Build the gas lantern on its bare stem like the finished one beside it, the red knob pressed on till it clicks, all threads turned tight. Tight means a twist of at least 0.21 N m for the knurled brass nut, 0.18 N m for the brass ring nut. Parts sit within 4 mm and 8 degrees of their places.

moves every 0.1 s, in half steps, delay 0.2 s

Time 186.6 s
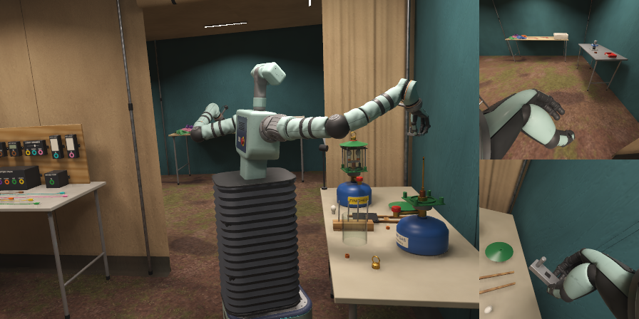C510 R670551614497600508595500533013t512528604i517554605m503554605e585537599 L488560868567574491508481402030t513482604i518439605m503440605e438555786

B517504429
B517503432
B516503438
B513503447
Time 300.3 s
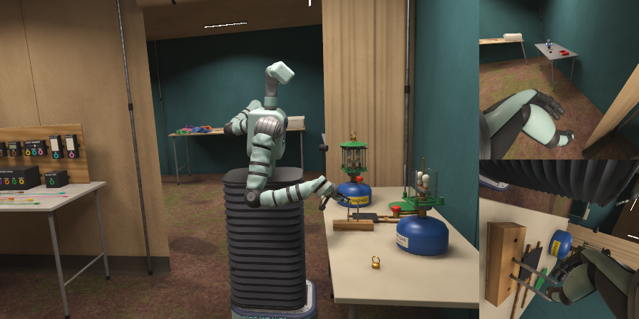C510 R607625640585553504496500600017t513524604i518553605m503555605e506612636 L556560871560574469474481405030t513482604i518439605m503440605e480555812

R500500500t500499500i500501500
hold
Rt500499500
hold
hold
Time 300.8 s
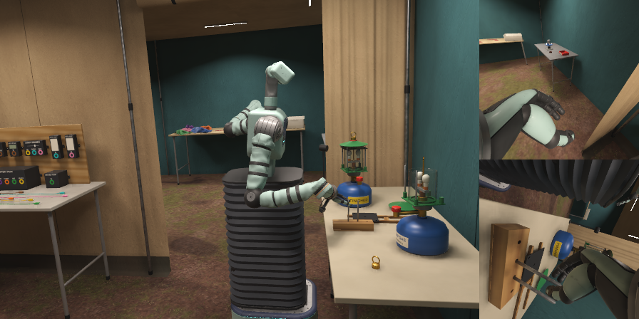C510 R607626640585553504496500600017t513524604i518554605m503554605e506612637 L556560871560574469474481405030t513482604i518439605m503440605e480555812

Rt499502500i500497499m500498499
hold
Rm500498499
Rt500502500i500498500m500498499
Rt501502500i500498500m500498499
Rt501502500m500498499
Rt501502500i500498499m500498499
Rt500502500i500498499
Rt500502500i500498499m500498500
Rt500503500
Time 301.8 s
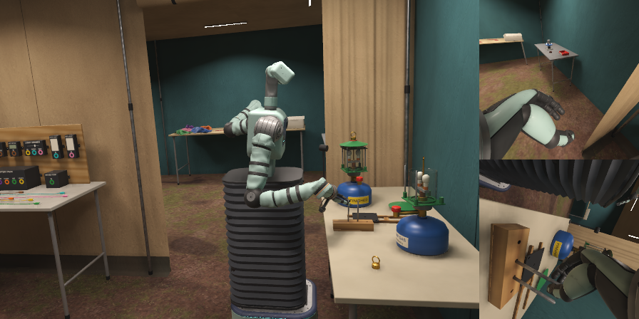C510 R607626640585553504496500600007t513529604i518548603m504549603e506612636 L556560871560574469474481405030t513482604i518439605m503440605e480555812

Ri500499500m500498500
Rt501503499i500499500m500498499
Rt501504499m500498499
Rt500504499i500498500m500498499
Rt500504499
Rm500498499
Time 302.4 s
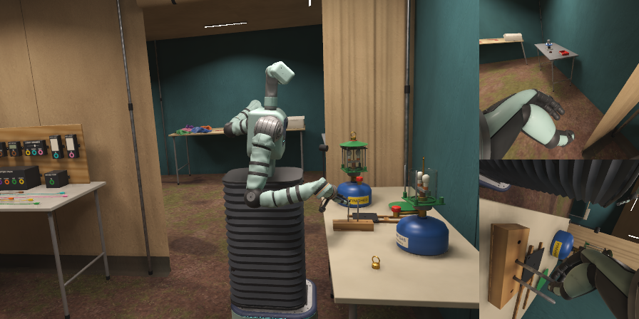C510 R607626640585553504496500600003t513532604i518548604m503547602e506612636 L556560871560574469474481405030t513482604i518439605m503440605e480555812

hold
hold
R502494499
R502490499
R502482499
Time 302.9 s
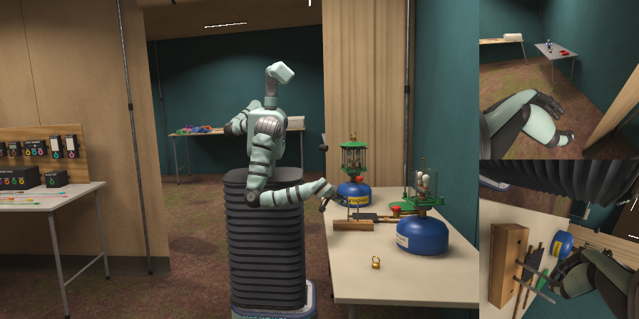C510 R607626640585553504496500600002t513532604i518547604m503547602e506612636 L556560871560574469474481405030t513482604i518439605m503440605e480555812

R502476499e502500496
R502466499
R502458499
R507456503
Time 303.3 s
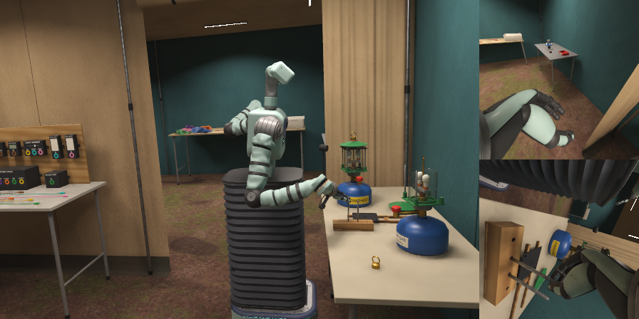C510 R607621640585553504496500600002t513532604i518547604m503547602e506611634 L556560871560574469474481405030t513482604i518439605m503440605e480555812

R516452506500502500500
R530440511500510500500e534502486
R543428519498522501500e551508493
R555418527500532503500e573510496
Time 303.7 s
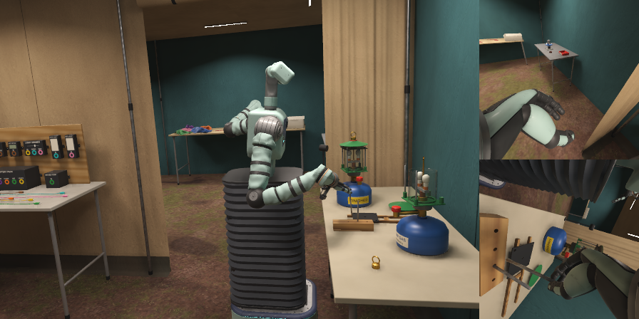C510 R611610641584554501499500600002t513532604i518547604m503547602e510611629 L555560871560574469474481405030t513482604i518439605m503440605e480555812

R565412530501536502500e598508500
R568408531501540502500e618504508
R569410532502544503500e635494516
R569410530502546503500e646480525
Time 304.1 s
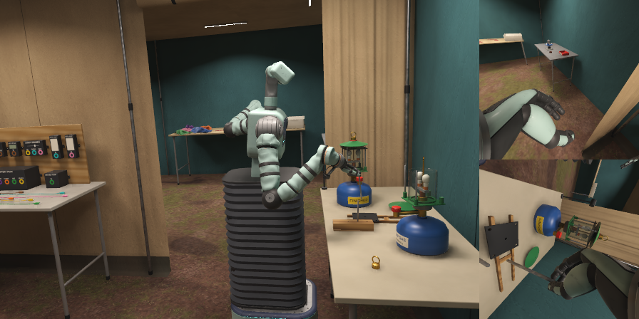C510 R624591647580555478526501597002t513532604i518547604m503547602e531612629 L556560871560574469474481405030t513482604i518439605m503440605e480555812

R569408525501548502500e653466537
R568406521502550503500e650450551
R567406516502550503500e642428540
R568404511502550503500e629410520
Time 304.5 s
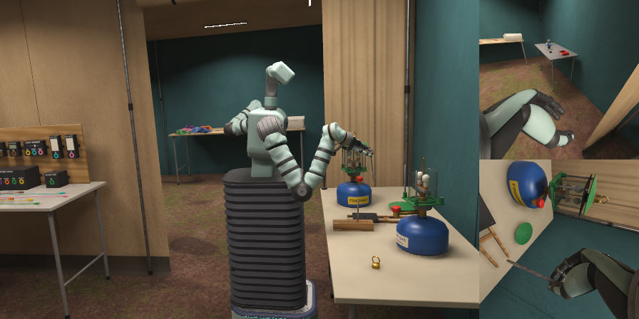C510 R639571652566558451559501581002t513532604i518547604m503547602e565605637 L556560871560574469474481405030t513482604i518439605m503440605e480555812

R567404502502550503500e615398518
R566404493502550503500e597394527
R565406484504550502500e581400546
R565418464503550500500
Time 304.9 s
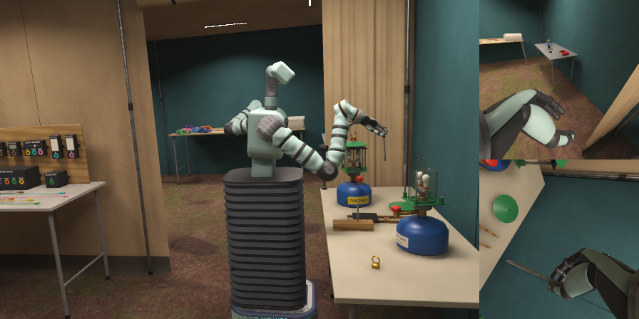C510 R653550653541560431585502552002t513532604i518547604m503547602e591583643 L556560871560574469474481405030t513482604i518439605m503440605e480555812

R566440444503550500500
R560478419504550502500
R550520404504548502500
R538550400504546499500
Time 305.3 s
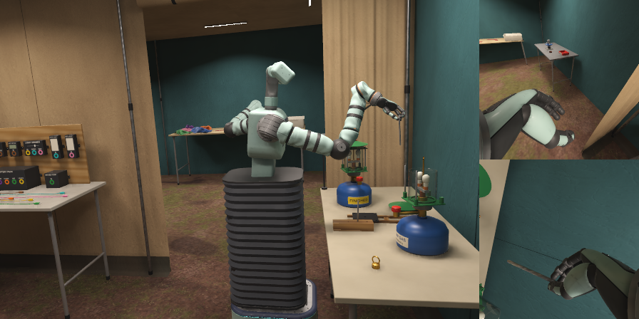C510 R667537641511562423599502516002t513532604i518547604m503547602e601564646 L556560872560574469474481405030t513482604i518439605m503440605e480555812

R527566403504544499500
R521576407503544500500
R519580411503542500500
R515584414504540499500e497488475
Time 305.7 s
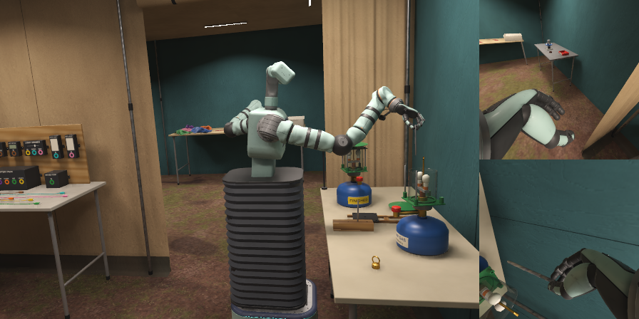C510 R673550621483564425598502480002t513532604i518547604m503547602e601561640 L556560871560574469474481405030t513482604i518439605m503440605e480555812

R513582418504538499500
R510574430504528499500
R505562448504518499500
R502546467503510500500
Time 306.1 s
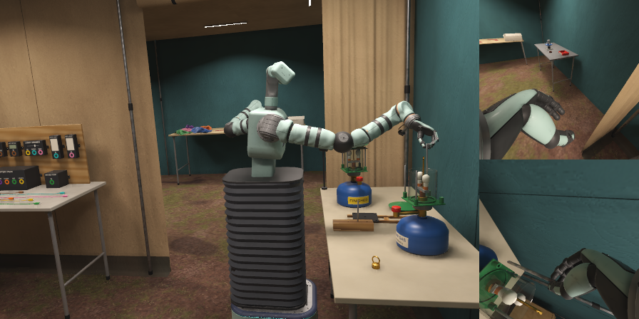C510 R676566605464566434589502454002t513532604i518547604m503546602e601556637 L556560871560574469474481405030t513482604i518439605m503440605e480555812

R499530484
R497516492
hold
hold
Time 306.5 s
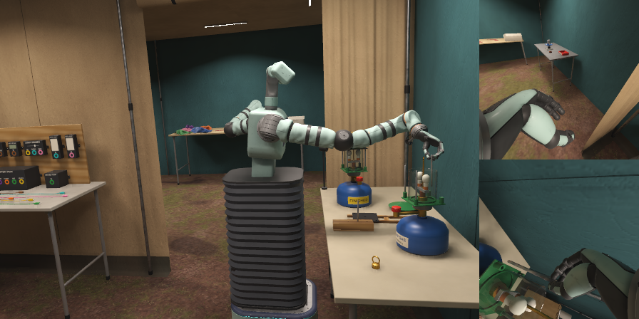C510 R677573601461566436586502450002t513532604i518547604m503546602e601556637 L556560871560574469474481405030t513482604i518439605m503440605e480555812

R499500498
hold
hold
hold
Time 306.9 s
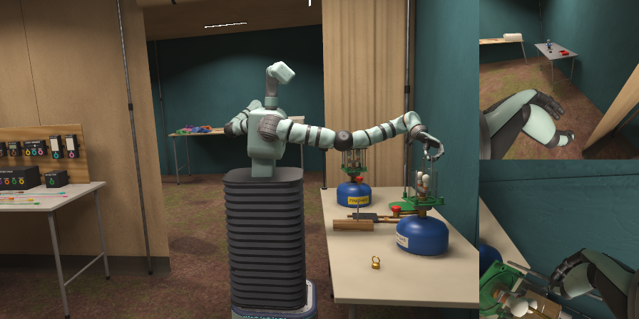C510 R677574600461566436586503450002t513532604i518547604m503546602e602556637 L556560871560574469474481405030t513482604i518439605m503440605e480555812

hold
R494496499
R492496499
hold
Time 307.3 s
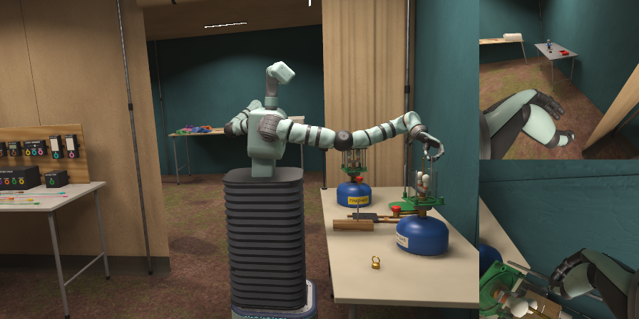C510 R677574601461566436586503450002t513532604i518547604m503546602e601556637 L556560871560574469474481405030t513482604i518439605m503440605e480555812

hold
R491496494
R485496489
R482496488
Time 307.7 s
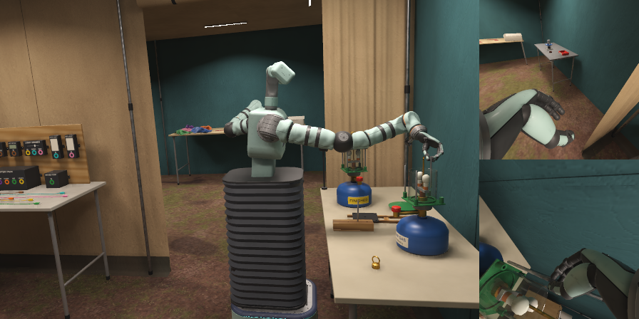C510 R676573600461566436586503450002t513532604i518547604m503546602e601558636 L556560871560574469474481405030t513482604i518439605m503440605e480555812

R483496490
R490496492
R495498496
hold
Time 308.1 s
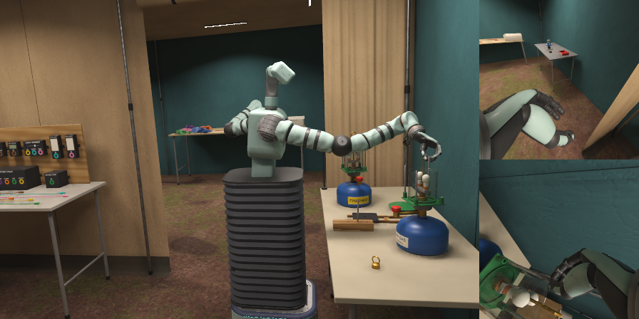C510 R673573598461566436586502450002t513532604i518547604m503546602e599561633 L556560871560574469474481405030t513482604i518439605m503440605e480555812

hold
R497498500
R497502500
R498506501
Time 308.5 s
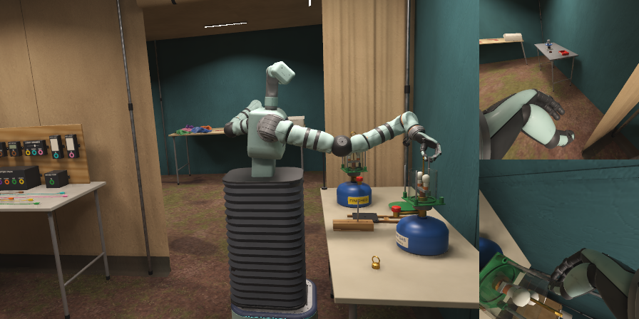C510 R673574598461566436586503450002t513532604i518547604m503546602e599561633 L556560871560574469474481405030t513482604i518439605m503440605e480555812

R498506501
R498506501
R497506500
R499506498
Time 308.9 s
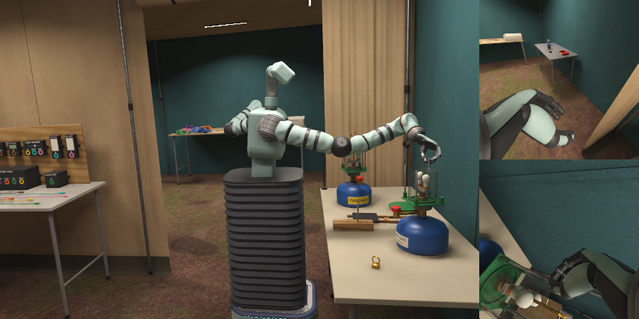C510 R673576598461566436586503450002t513532604i518547604m503546602e599562634 L556560871560574469474481405030t513482604i518439605m503440605e480555812

R500506497501500502500
R502504496503500505500
R500504497
R499506498
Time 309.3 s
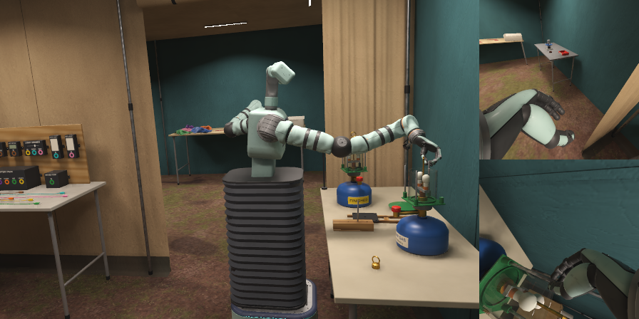C510 R674578598460566437586505450002t513532604i518547604m503546602e599561634 L556560871560574469474481405030t513482604i518439605m503440605e480555812

R499508498
R496508498
R496506498
R497504500
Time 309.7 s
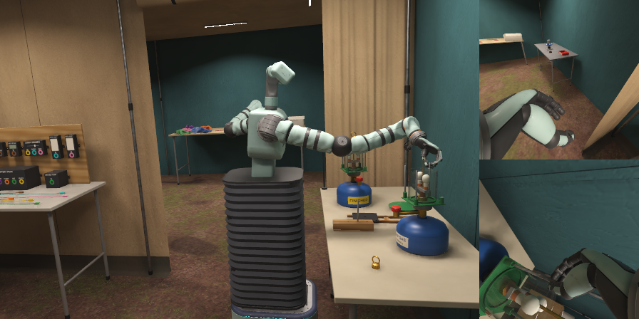C510 R674580598459566437586505450002t513532604i518547604m503546602e599562634 L556560871560574469474481405030t513482604i518439605m503440605e480555812

R496500501
R492498503
hold
hold
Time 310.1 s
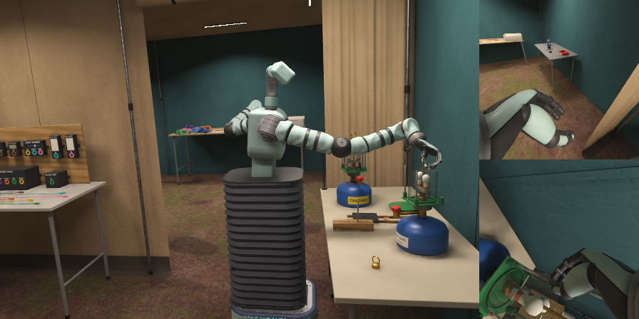C510 R673581599460566437586505450002t513532604i518547604m503546602e599563634 L556560871560574469474481405030t513482604i518439605m503440605e480555812

R497498500
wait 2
Rt500503499
R500498500t500501500i500499500
Rt500499500i500501500m500501500
R501498504
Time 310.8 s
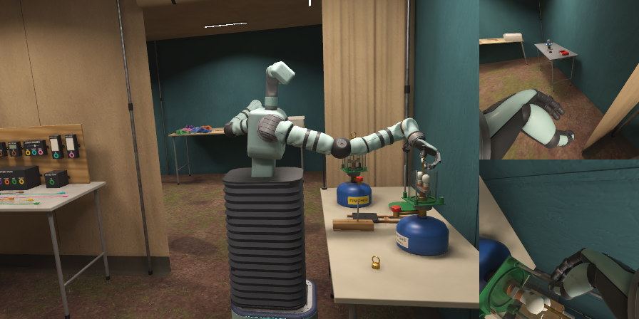C510 R673581599459566437586505450002t513532604i518547604m503546602e599563635 L556560871560574469474481405030t513482604i518439605m503440605e480555812

R507500517t500498500i500502500m500502500
R514508534502500499500t500497500i500503500m500503500
R514528549511498492500t500493500i500506500m500506500
R511550554522496487500t500492500i500507501m500508502
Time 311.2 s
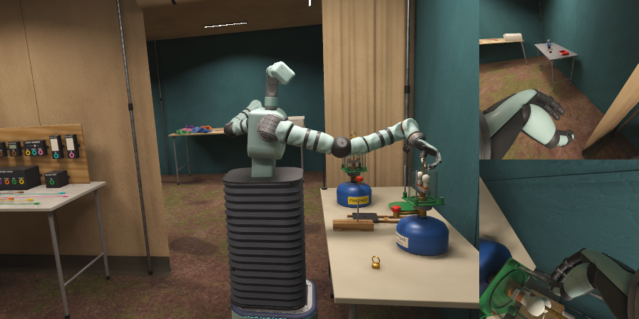C510 R675582602459567437586505450005t513531604i518549604m503548602e600562638 L556560871560574469474481405030t513482604i518439605m503440605e480555812

R503570549533494482500t500493500m500506503
R495582542541492479500i500504501m500504502
R488588532543490477500m500502501e456572475
R484588526543490477500
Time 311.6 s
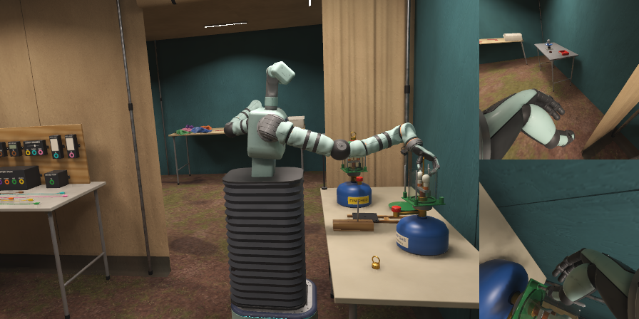C510 R677595614470581451589505454020t513523604i518556605m503556604e596572639 L556560872560574469474481405030t513482604i518439605m503440605e480555812

R480586521546492478500t500499500
R477584516547492480500
R471580511545492481500
R462578505545490481500
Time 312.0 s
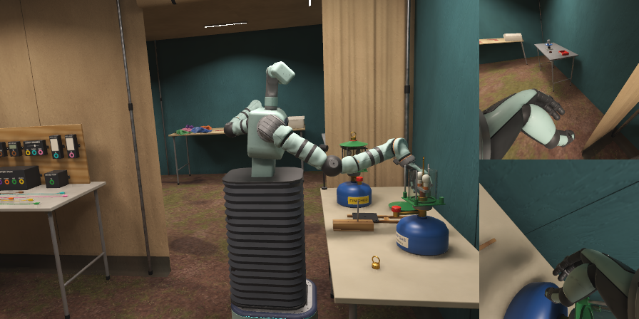C510 R674616621487597480592504462023t513522604i518557605m503557605e584587633 L556560871560574469474481405030t513482604i518439605m503440605e480555812

R449572497546490482500
R437560493547492484500
R423532498547492484500
R414502506547492484500
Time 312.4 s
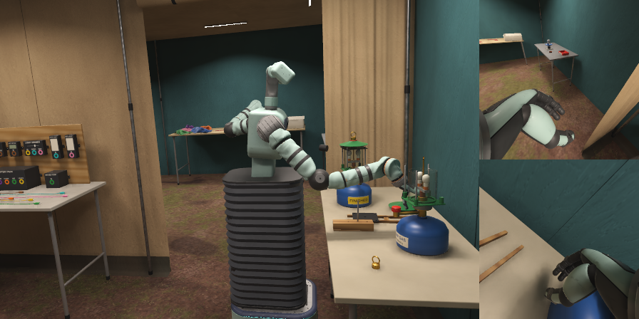C510 R666633623501599514595503470023t513521604i518557605m503557605e568599628 L556560871560574469474481405030t513482604i518439605m503440605e480555812

R413480515547490487500
R416466519547490487500
R418456523548490488500
R418452526549490490500
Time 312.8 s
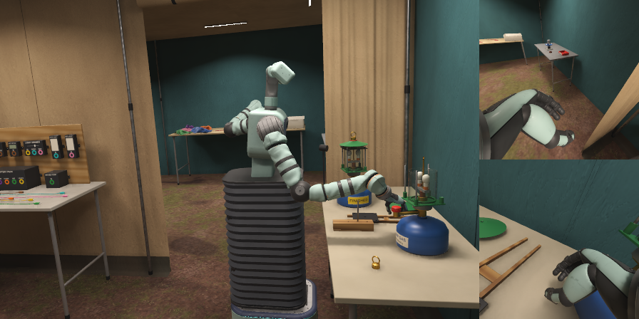C510 R647632626510587548597501477023t513521604i518557605m503557605e548607625 L556560871560574469474481405030t513482604i518439605m503440605e480555812

R417450528548490491500
R418452530546490492500
R429462528537492494500
R443476523524494496500
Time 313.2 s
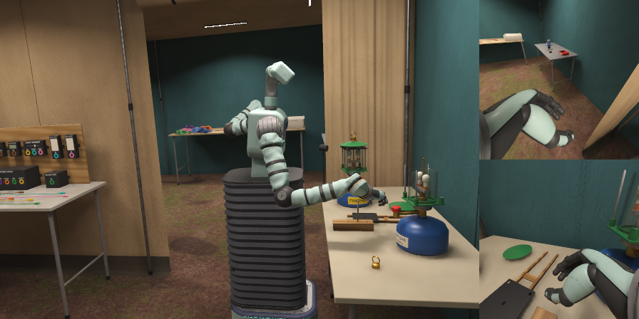C510 R629621633513565575599500483023t513521604i518557605m503557605e531610624 L556560871560574469474481405030t513482604i518439605m503440605e480555812

R464492515513496498500
R481504508
R492506503501498502500
R498502501
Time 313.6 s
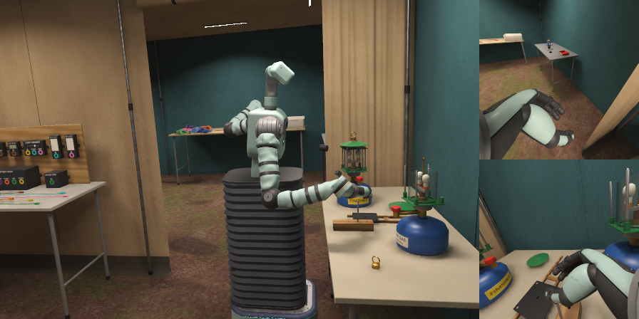C510 R618617637512552585599499486023t513521604i518557605m503557605e522611626 L555560871560574469474481405030t513482604i518439605m503440605e480555812

hold
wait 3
R503500500
hold
R503498500
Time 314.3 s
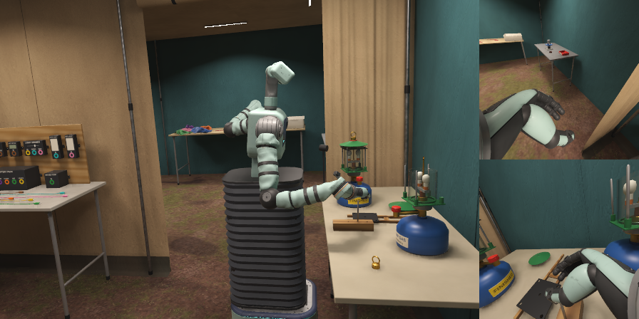C510 R618618637511552585599500487023t513521604i518557605m503557605e522611626 L556560871560574469474481405030t513482604i518439605m503440605e480555812

hold
hold
R500508500t500502500i499497500m500498500
R499518498i499498500m500500501
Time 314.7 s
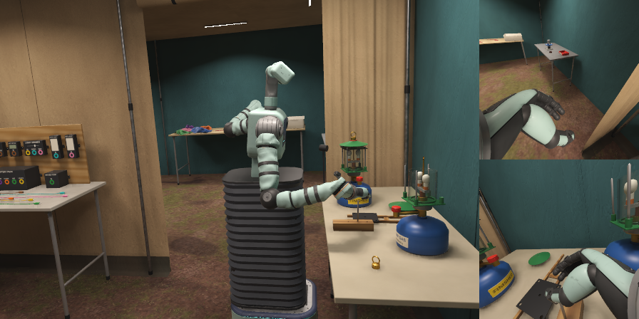C510 R618618638511552585599500487023t513521604i518557605m503557605e522611626 L556560871560574469474481405030t513482604i518439605m503440605e480555812

R499524498t500503499e501508516
R500528500t500501500m500500501
R500520500t500502500i500498500m500499500
R500512500t500500501m500497500
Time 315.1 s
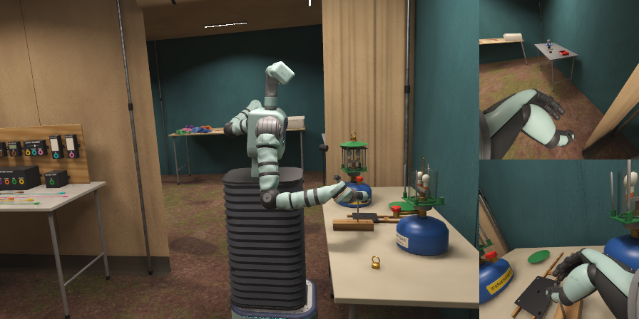C510 R618623638511552585599500487020t513524604i517555605m503557606e523612629 L556560871560574469474481405030t513482604i518439605m503440605e480555812

R500506500m500498499
Rt500502499i500498499m500497499
Rt500501500i501500500m500499500
Ri500501500
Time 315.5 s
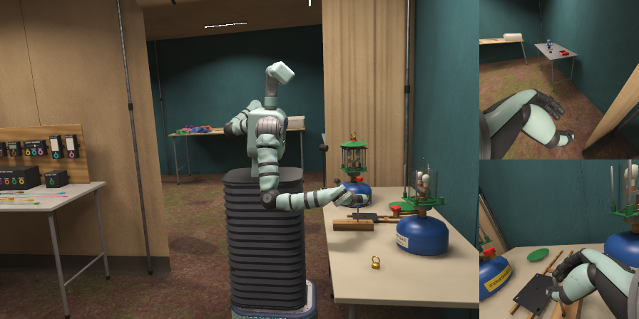C510 R618625638511552585599500487016t513525604i518554605m503554605e522612629 L556560871560574469474481405030t513482604i518439605m503440605e480555812

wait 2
Rt499501500i501499500m500499500
Rt499502500i500497499m500498499
Rm500498499
Rt500502500i500497499m500498499
Rt501502500m500498499
Rt501503500m500498499
Ri500498500m500498499
Rt500503500m500498499
Rt500503500m500498499
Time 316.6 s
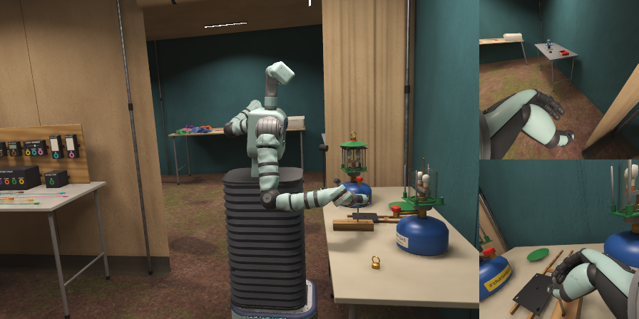C510 R618625638511552585599500487009t513529604i518550604m503550604e522612629 L556560871560574469474481405030t513482604i518439605m503440605e480555812

Rt500503499i500498499m500498499
Rt501504499i500498499m500498499
Rt501504499i500498499m500498499
hold
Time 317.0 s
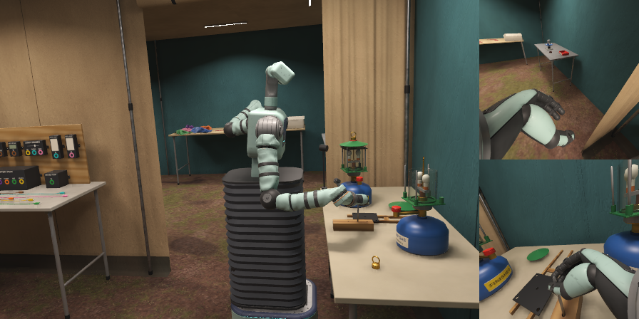C510 R618625638511552585599500487003t513532604i518548603m503548603e522612629 L556560871560574469474481405030t513482604i518439605m503440605e480555812

Rt500503499m500498499
Rt500504499
hold
hold
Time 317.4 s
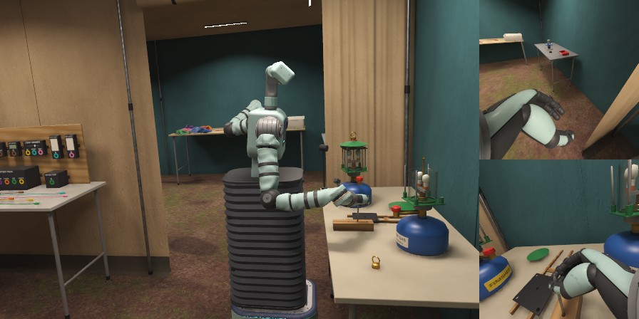C510 R618625638511552585599500487002t513533604i518547603m503547602e522612629 L556560871560574469474481405030t513482604i518439605m503440605e480555812

R499494498
R499488498t500503499
R500480500
R500474500
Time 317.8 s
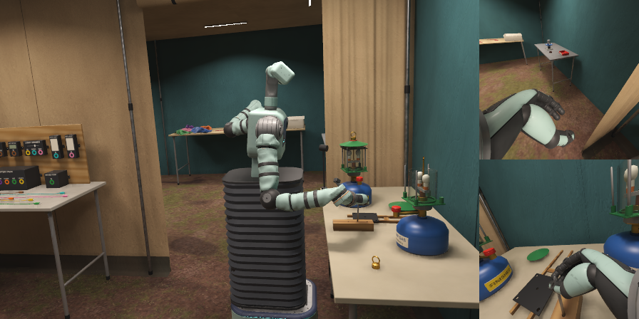C510 R617624638511552585599500487001t513534604i518547603m503547602e522612629 L556560871560574469474481405030t513482604i518439605m503440605e480555812

R502466499
R500458497
R497456492
R489458481e493490480
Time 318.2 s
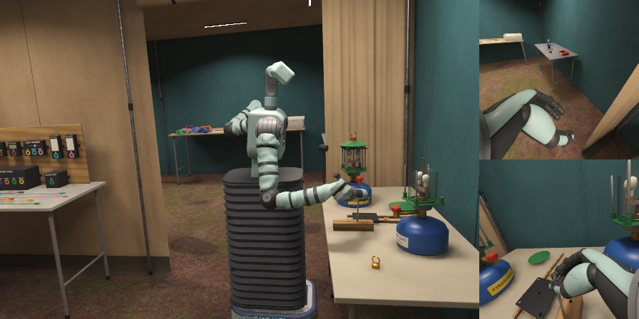C510 R618617637511552585599500487001t513534604i518547603m503547602e522611625 L556560871560574469474481405030t513482604i518439605m503440605e480555812

R474460459498508501500e476488483
R461464437496518501500
R451466422491526501500
R443468415491532504500e436480489
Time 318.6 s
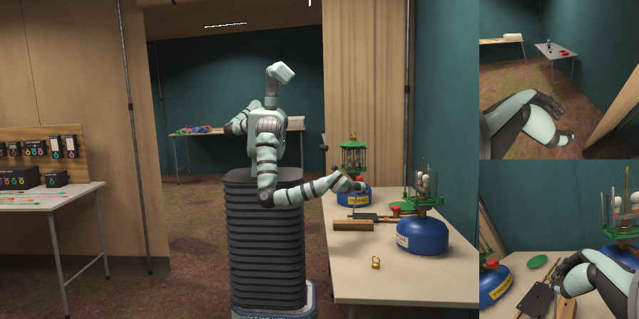C510 R612609629517554583598500480000t514534604i518547603m503547602e516607621 L556560871560574469474481405030t513482604i518439605m503440605e480555812

R441468412491536504500e438482495
R444470412489536505500e442480497
R447470413489536505500e448478495
R449472416492534506500e454476493
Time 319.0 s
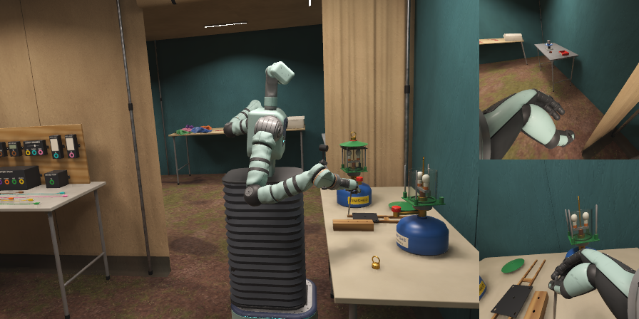C510 R600602609536561571589500455000t514534604i518547603m503547602e503603619 L555560871560574469474481405030t513482604i518439605m503440605e480555812

R455476429495526506500e465480492
R466480444493520505500
R479488463495512503500
R490492478498506501500
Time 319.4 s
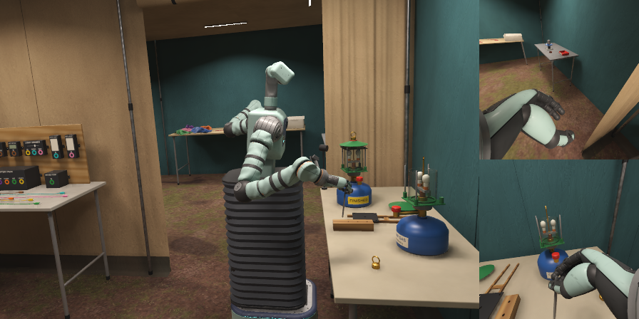C510 R590597593547566559578500437000t514534604i518547603m503547602e495598617 L555560871560574469474481405030t513482604i518439605m503440605e480555812

R496496491
R500498497
hold
hold
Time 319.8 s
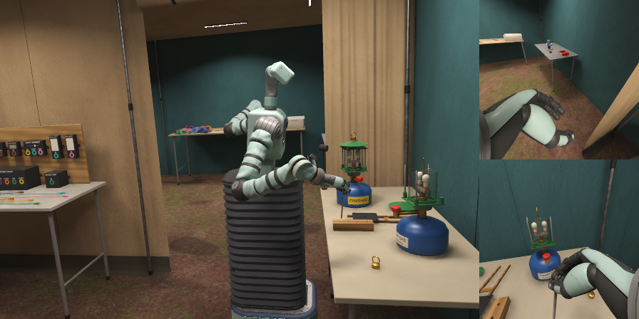C510 R588596590548567557576500435000t514534604i518547603m503547602e493597617 L555560871560574469474481405030t513482604i518439605m503440605e480555812

hold
hold
B499499504
B495498516
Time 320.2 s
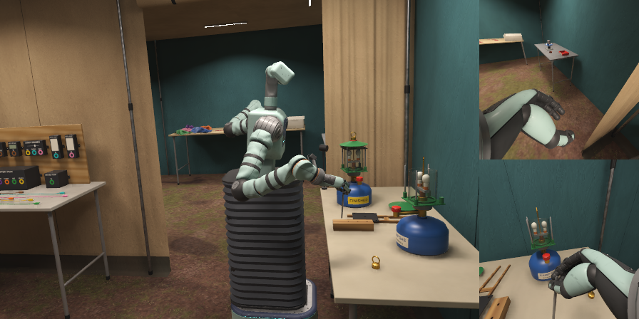C510 R588596590548567557576500435000t514534604i518547603m503547602e493597616 L555560871560574469474481405030t513482604i518439605m503440605e480555812

B491496533
B487494548
B484492559
B482491564
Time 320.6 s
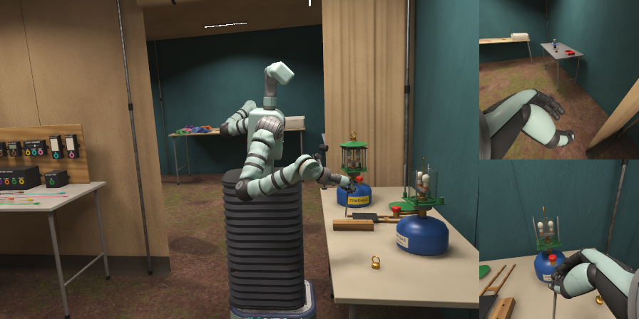C510 R597596595543567561582500443000t514534604i518547603m503547602e499597613 L538560872562574474483481403030t513482604i518439605m503440605e467555806

B482491564
B484492558
B487493548
B491495534
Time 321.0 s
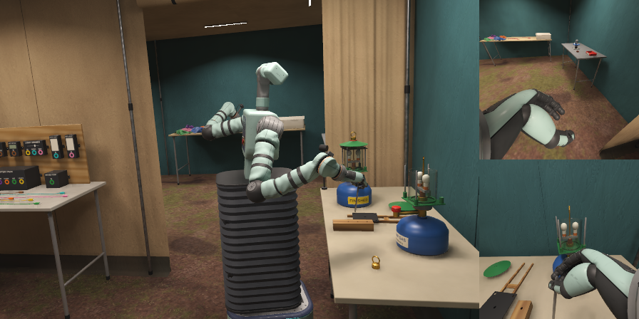C510 R610596608530567568591500459000t514534604i518547603m503547602e512597607 L499560869566574487501481402030t513482604i518439605m503440605e444555790

B496498517
B498499510
B497498519
B495497535
